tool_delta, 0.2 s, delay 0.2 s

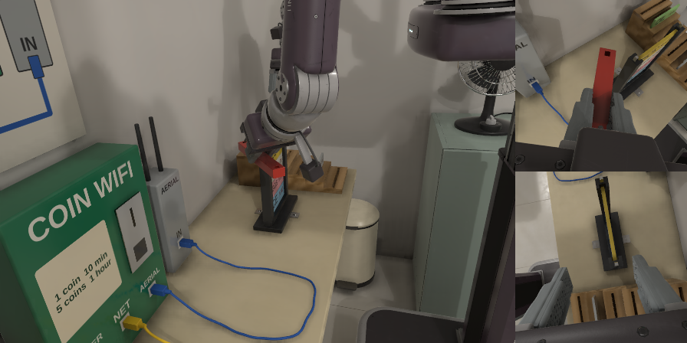R 60 213 881, -15 88 -45, -95 0 32, 70. L -14 240 619, -31 64 70, 92 0 40, 21. Camera 483, -3 41 91, 100 7 0

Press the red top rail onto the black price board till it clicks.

R500500500 L545545551472500523479
